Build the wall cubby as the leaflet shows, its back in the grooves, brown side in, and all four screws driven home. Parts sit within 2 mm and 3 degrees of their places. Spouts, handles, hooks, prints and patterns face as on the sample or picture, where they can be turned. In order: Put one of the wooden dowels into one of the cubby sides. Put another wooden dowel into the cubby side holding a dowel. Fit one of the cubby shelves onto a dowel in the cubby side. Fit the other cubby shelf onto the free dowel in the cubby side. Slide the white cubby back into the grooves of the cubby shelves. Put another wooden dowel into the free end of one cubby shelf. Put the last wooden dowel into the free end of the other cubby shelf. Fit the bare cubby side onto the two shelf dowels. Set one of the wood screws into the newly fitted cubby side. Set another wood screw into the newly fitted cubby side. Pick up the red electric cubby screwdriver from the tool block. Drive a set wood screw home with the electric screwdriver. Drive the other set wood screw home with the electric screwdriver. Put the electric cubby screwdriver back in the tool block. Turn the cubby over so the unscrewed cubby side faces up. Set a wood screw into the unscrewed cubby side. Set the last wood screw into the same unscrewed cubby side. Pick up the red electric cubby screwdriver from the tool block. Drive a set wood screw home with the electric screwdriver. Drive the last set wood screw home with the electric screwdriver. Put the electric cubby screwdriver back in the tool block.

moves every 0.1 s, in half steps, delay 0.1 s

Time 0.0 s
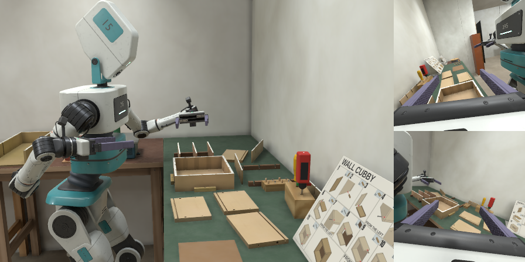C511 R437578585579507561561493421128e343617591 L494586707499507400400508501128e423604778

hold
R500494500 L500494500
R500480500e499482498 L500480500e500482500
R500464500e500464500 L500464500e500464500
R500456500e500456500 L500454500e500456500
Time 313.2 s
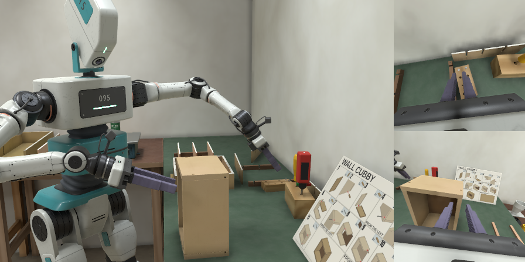C511 R486593507593534512513500401040e348575493 L587627653557582504507500400017e501543702

L511506502
L523512502
L530518502
L533520503
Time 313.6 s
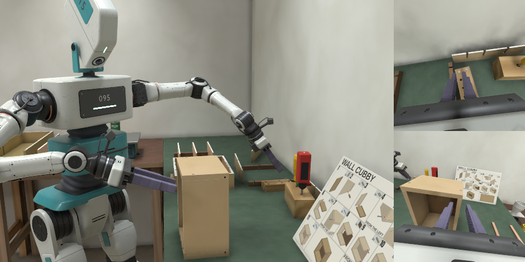C511 R486593507593534512513500401040e348575493 L589628654557582504507500400017e503543701

L533522503
L528524503
L517522501
L509520499
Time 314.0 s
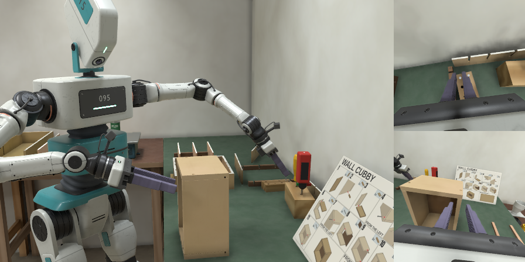C511 R486593507593534512513500401040e348575493 L597634655557582504507500400017e506544695

L503518501
L501514502500500500482
L500508500
L500504500
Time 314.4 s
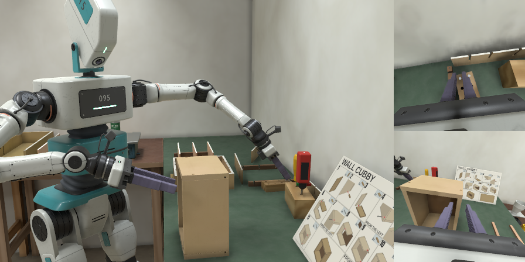C511 R486593507593534512513500401040e348575493 L597637655557582504507500400017e507545693

hold
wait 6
L500498500
L500494500
L500486500
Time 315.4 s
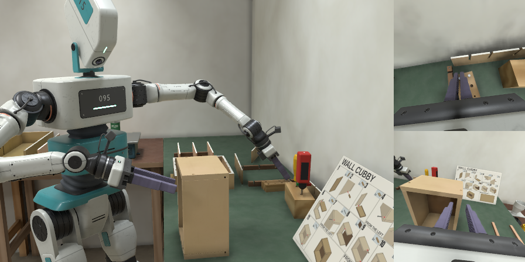C511 R486593507593534512513500401040e348575493 L597637655557582504507500400006e507545693

L500476500
L500468500
L499462498
L494456490500502500500
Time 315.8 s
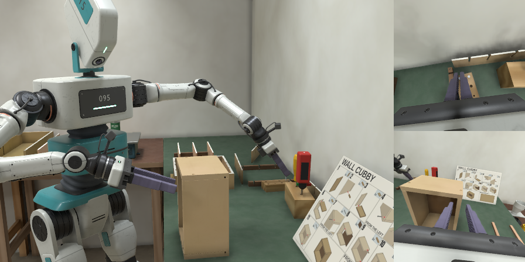C511 R486593507593534512513500401040e348575493 L597632655557582504507500400006e506544695

L486454478500504500500
L475454461500508500500
L464452443497512499500
L453450426497514499500
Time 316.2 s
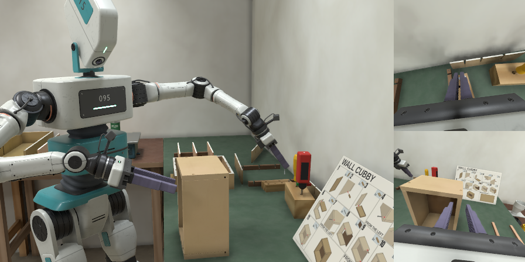C511 R486593507593534512513500401040e348575493 L594622650557582501503499400006e504542698

L448452414497516499500
L444452408497518499500e505484490
L443452406496518498500e508480483
L444452408496518498500e508480483
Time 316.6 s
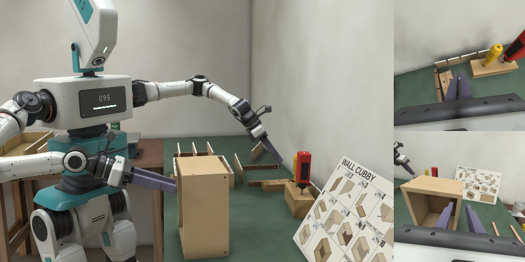C511 R486593507593534512513500401040e348574493 L585613634558581494493498400006e504539698

L444452408497518499500e512478474
L444450408497518499500
L442450409498520497500
L442450409500520496500
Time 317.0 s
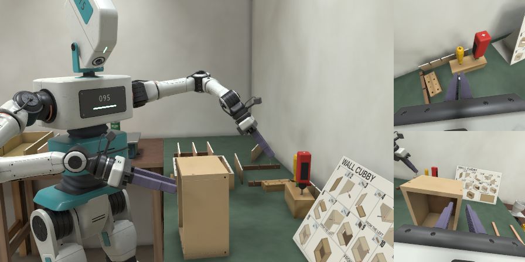C511 R486593507593534512513500401040e348575493 L571600611558580483478495403006e507535692

L442448409501518497500
L442448409499518498500e513468449
L443450410500520496500e510464444
L443450410500520496500e507466441
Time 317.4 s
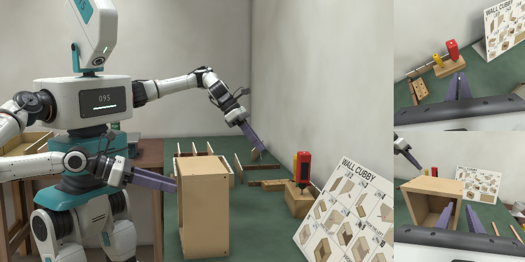C511 R486593507593534512513500401040e348575493 L558589591557578475464496407006e510529682

L441452410501520497500e505468437
L439452408501520497500e503470434
L438454409502522496500e498468430
L438458409502522496500e494468428
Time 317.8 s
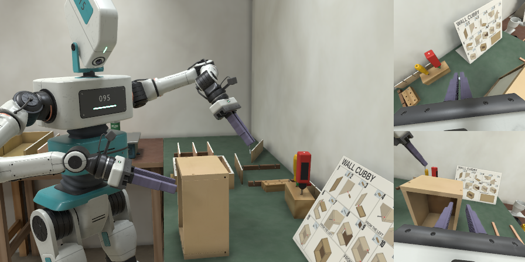C511 R486593507593534512513500401040e348575493 L545578571555577467450498413006e511521668

L437460408502522499500e491472425
L434464407502524499500e486474426
L432470408502524499500
L431476406503524501500
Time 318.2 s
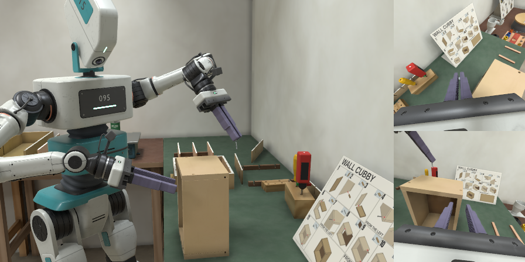C511 R486593507593534512513500401040e348575493 L531570550550577460436501423006e509515652

L429484407504524502500
L429492407504526502500
L429498407502526503500
L432510415502524503500
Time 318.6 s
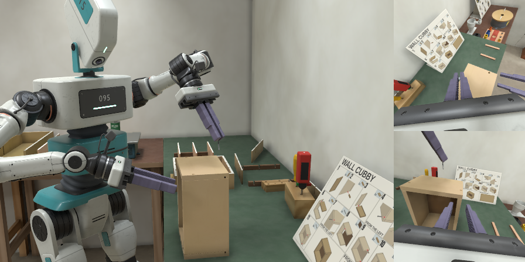C511 R486593507593534512513500401040e348575493 L516566529541579454423503437006e505513634

L437518424502522503500
L449522435500520504500
L462524451500514504500
L476520470500508504500
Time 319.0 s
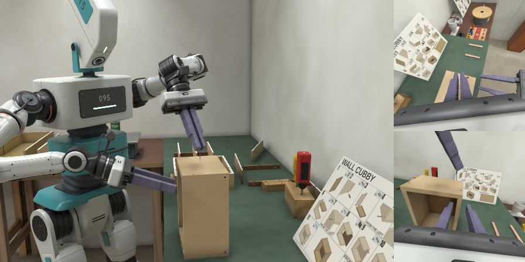C511 R486593507593534512513500401040e348575493 L503569512530581450413501450006e499517619

L486512485499506503500e494502490
L494506494
hold
hold
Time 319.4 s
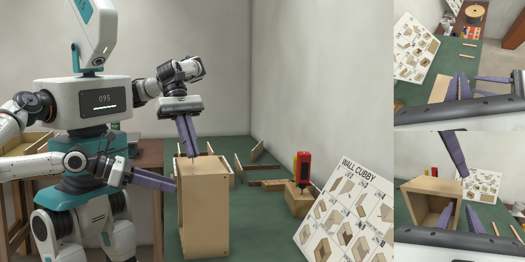C511 R486593507593534512513500401040e348575493 L499572508526582449411500455006e498518616

hold
L501506502
L500512500
L500518500
L500518500
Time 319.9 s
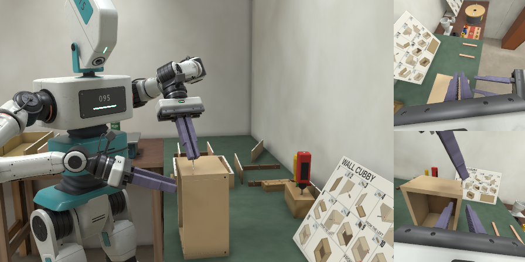C511 R486593507593534512513500401040e348575493 L499574508526582449411500455006e498519616

L500516500
L500512500
L500508500
L500506500
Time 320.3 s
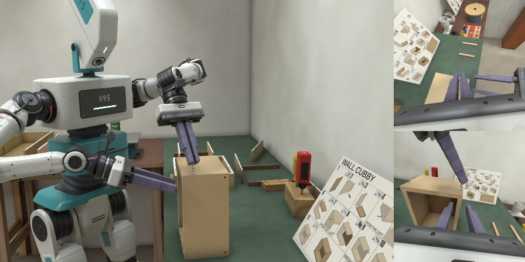C511 R486593507593534512513500401040e348575493 L499577508526582449411500455006e499520616

hold
hold
L501500502
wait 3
L500504500
L500508500
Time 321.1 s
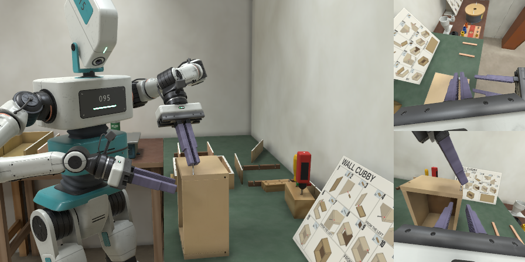C511 R486593507593534512513500401040e348575493 L499578508526582448411499455006e499521616

L500512500
L500510500500500500514
L498506501
hold
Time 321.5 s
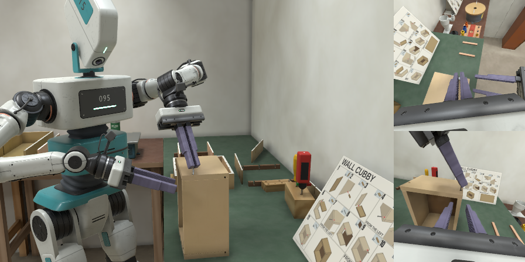C511 R486593507593534512513500401040e348575493 L499580508526582448411499455006e499522615

L500498500
L500492500
L501482502
L504474507502498499500
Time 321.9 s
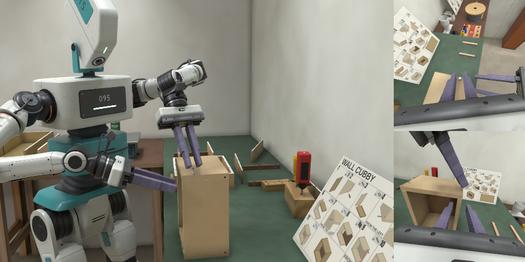C511 R486593507593534512513500401040e348575493 L499579508526582448411499455020e499521616

L515468519502494499500
L526466533499492498500
L540470553498488497497
L554478570498482497500
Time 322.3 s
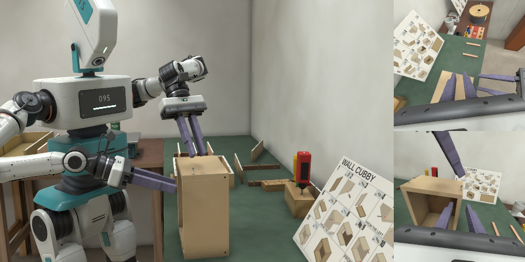C511 R486593507593534512513500401040e348575493 L503572513529581450413501450020e500518619

L562490584499478498500
L569500591501478497500
L572510594500478496500e526494578
L571518597498476497500e523500580
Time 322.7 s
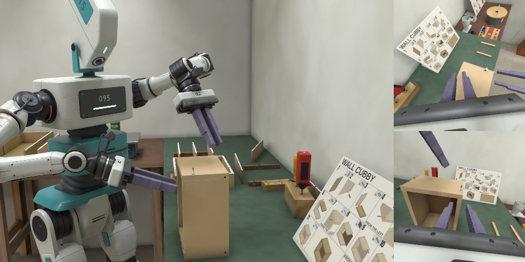C511 R486593507593534512513500401040e348575493 L517570532539580454422502437017e506515634

L570526595499476498500e520510580
L570534595499478498500e518518576
L567540595499478498500
L564544594500478500500
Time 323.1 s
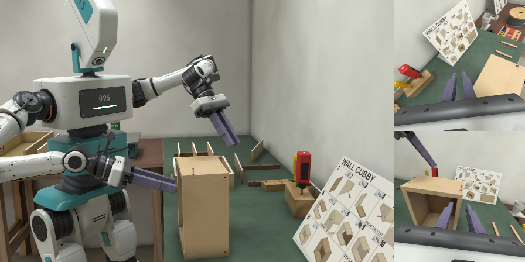C511 R486593507593534512513500401040e348575493 L531575551547578459432502426017e511517653

L563546592498478501500
L563548592497480499500
L562552594500480500500e497528566
L559552593498478501500e493528564
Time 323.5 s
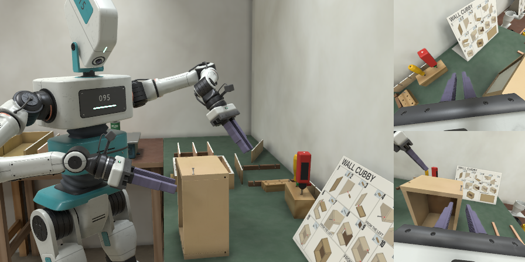C511 R486593507593534512513500401040e348574493 L546587574554577466447500415017e512525670

R500500500 L558552591498478501500e491530560
L558554591499480503500e489532557
L558554591499480503500e487532554
L557554594501478502500e484526550
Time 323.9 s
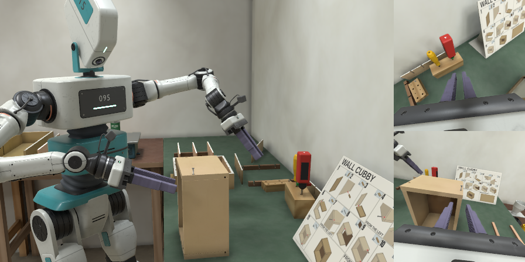C511 R486593507593534512513500401040e348575493 L559598595557578474461498408017e510532684

L557554594501478502500
L557552594501478502500
L557552597501478502500
L554552596500478504500
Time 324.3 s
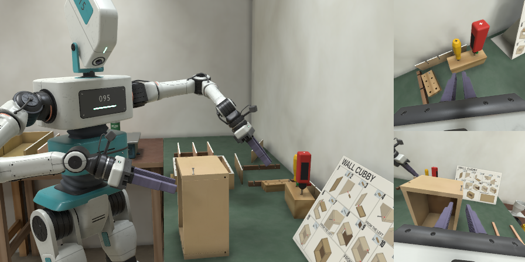C511 R486593507593534512513500401040e348575493 L571610616559579484477498403017e506538694

L555550598502476503500e490510518
L554546596502476503500
L546540584502480503500
L537536574502482503500
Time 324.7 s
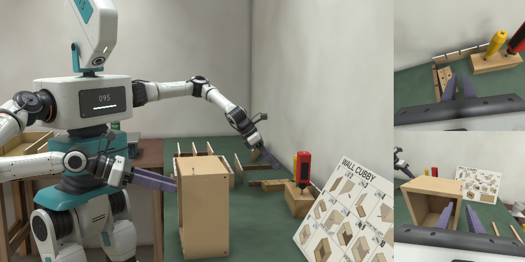C511 R486593507593534512513500401040e348575493 L581620635559581494492499400017e504541699

L528524551504488502500
L518516531503492501500
L507508515
L500502504500498500500
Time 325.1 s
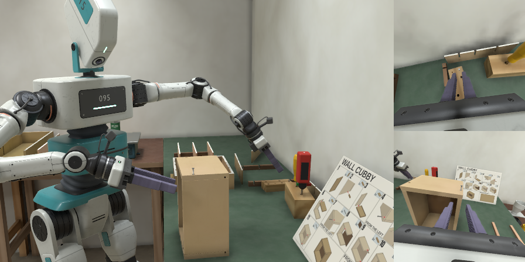C511 R486593507593534512513500401040e348575493 L588626647557582502502500400017e504543699

L500500500
hold
L502500499
L512506500
L523512499
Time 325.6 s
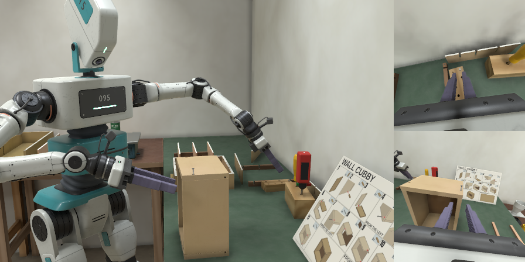C511 R486593507593534512513500401040e348575493 L588626648557582502503500400017e504543699

L531516497
L534518497
L532522499
L528524499
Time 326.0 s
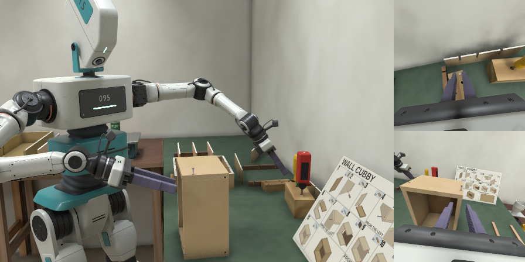C511 R486593507593534512513500401040e348575493 L594630647557582502503500400017e507544694

L518524498e512502478
L509522499
L504516500
L501514502500500500483
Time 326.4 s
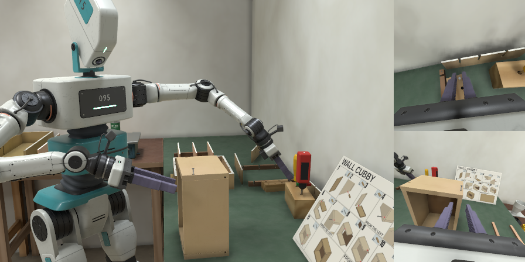C511 R486593507593534512513500401040e348575493 L598634647557582502503500400017e509545689

L502506499
L500504500
L500502500
hold
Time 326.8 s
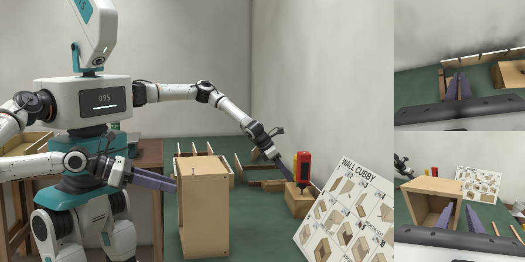C511 R486593507593534512513500401040e348575493 L599637647557582502503500400006e509546688

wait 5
L500498500
L500494500
L500484500
L500476500
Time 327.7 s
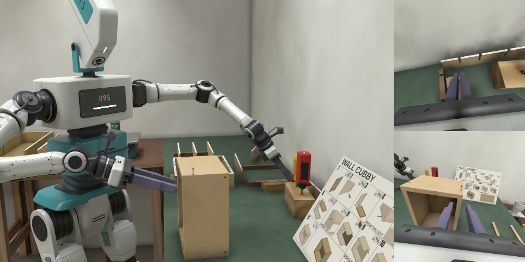C511 R486593507593534512513500401040e348575493 L599636647557582502503500400006e509545688

L500466500
L499460498
L489456490500504500500
L477454479501508502500
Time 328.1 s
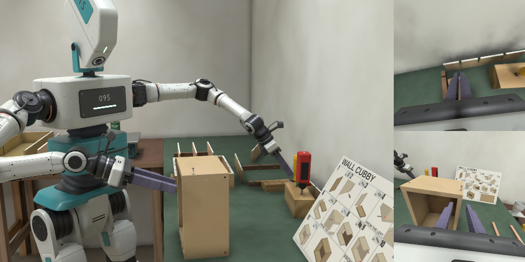C511 R486593507593534512513500401040e348575493 L599631647557582502503500400006e508543691

L460454466503512501500
L443456451503518501500
L428456439504522502500e488486519
L418454431502526503500e489482516
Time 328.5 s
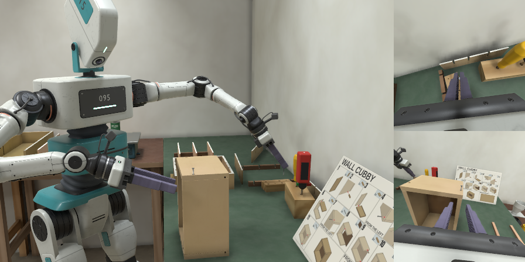C511 R486593507593534512513500401040e348575493 L590619640557582497493502400006e505541696

L415454429502526503500
L413454430502526503500
L411454431502526503500
L411454431500526504500
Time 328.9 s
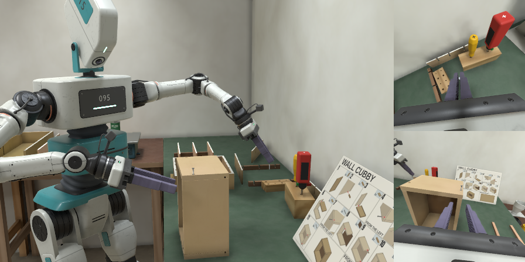C511 R486593507593534512513500401040e348575493 L572609624555583488474503404006e504538699

L411452431500526504500e504478488
L411452431500526504500e507474481
L411450431500526504500e509476477
L413450430499526503500e511474472
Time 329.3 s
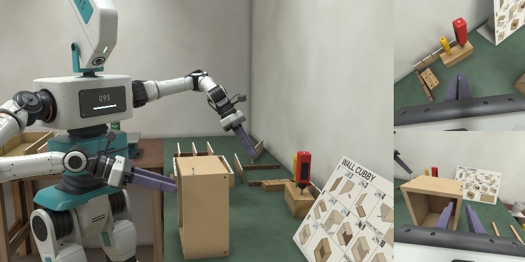C511 R486593507593534512513500401040e348575493 L552598609549584478455503411006e504534697

L413452430498526504500e510470468
L413452430498528504500e510468463
L412452428498530501500e510466460
L411454426498530501500e511464453
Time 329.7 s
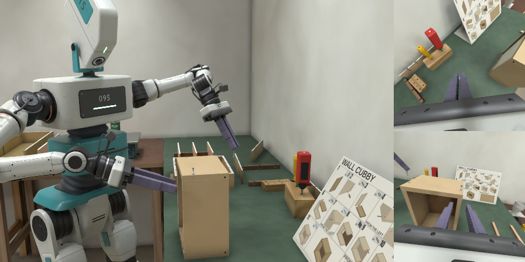C511 R486593507593534512513500401040e348575493 L533587593542585468438502421006e507527690

L414456424497530502500e508466450
L415460421496532500500e506468446
L416464420496534500500e504468443
L422468422496534500500
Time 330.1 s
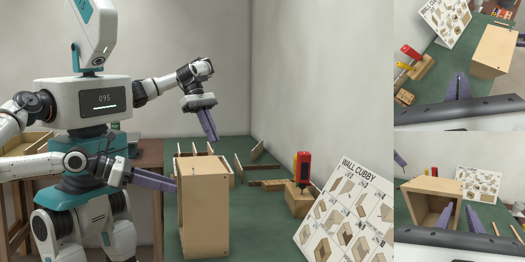C511 R486593507593534512513500401040e348575493 L514577576534584458422500438006e509519678

L430474423496534500500
L439484430496532498500
L451492441496526498500
L464498454497520499500
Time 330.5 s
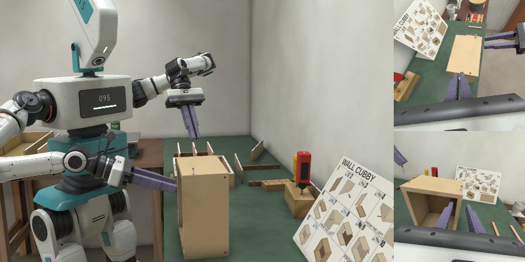C511 R486593507593534512513500401040e348575493 L498572560523583449409500459006e509515665

L477500467497514499500e498496475
L489502479497508499500
L495502492
hold
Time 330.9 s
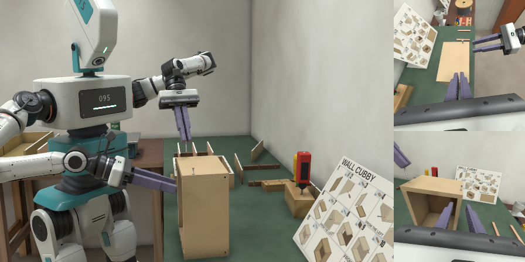C511 R486593507593534512513500401040e348575493 L493572552517582445405500470006e509514658

hold
hold
L500506500
L502512499
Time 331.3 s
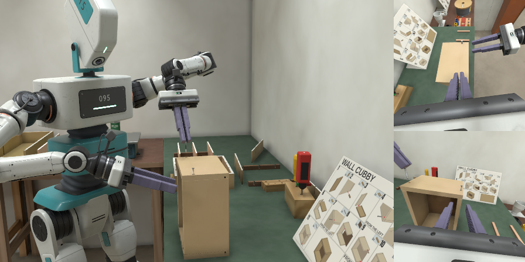C511 R486593507593534512513500401040e348575493 L493572552517582445405500470006e509514658

L500518500
L500518500
L501514502
L501512502
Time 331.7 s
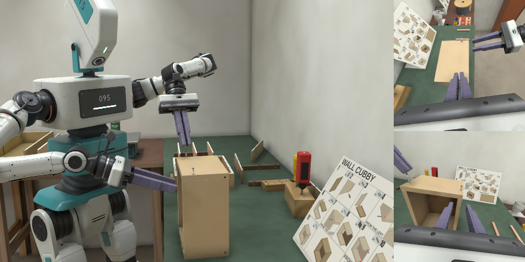C511 R486593507593534512513500401040e348575493 L493575551517582445405500470006e510516658

L501510502
hold
L500502500
hold
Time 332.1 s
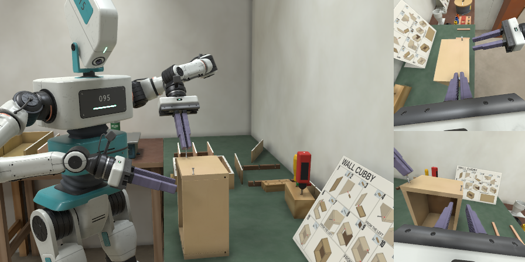C511 R486593507593534512513500401040e348575493 L493577552517582445405500470006e510517658

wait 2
L500504500
L500508500
L500510500
L500508500500500500514
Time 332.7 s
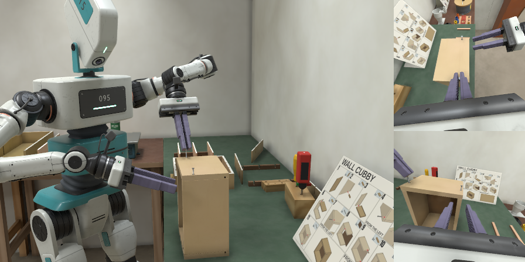C511 R486593507593534512513500401040e348575493 L493578552517582445405500470006e511517658

L500506500
hold
L500498500
L500494500
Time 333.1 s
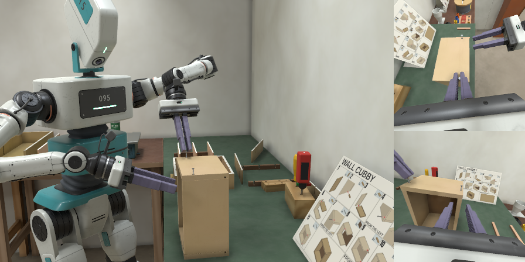C511 R486593507593534512513500401040e348575493 L493579552517582445405500470018e511518658

L503482501500498500500
L508474502500496500540
L523466507497490499540
L544466513497480499525e494484520
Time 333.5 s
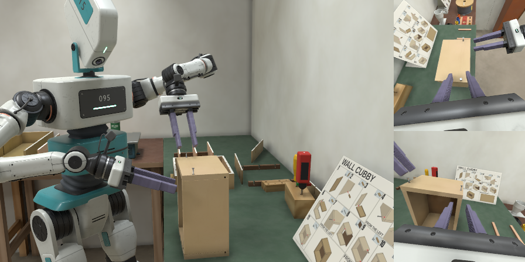C511 R486593507593534512513500401040e348575493 L494575552519582445405500468052e510517658

L568474521496470500500e494488525
L586484528494460499500
L601498533494454499500
L611510536496450498500
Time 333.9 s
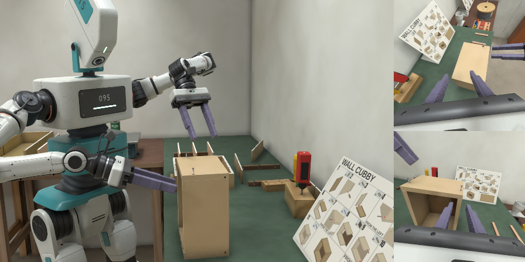C511 R486593507593534512513500401040e348575493 L510570557532580449416499445066e509515663

L613522540498450497500
L614528542498452497500e502510503
L612536543500454496500e503510498
L609538545500454493500e506514491
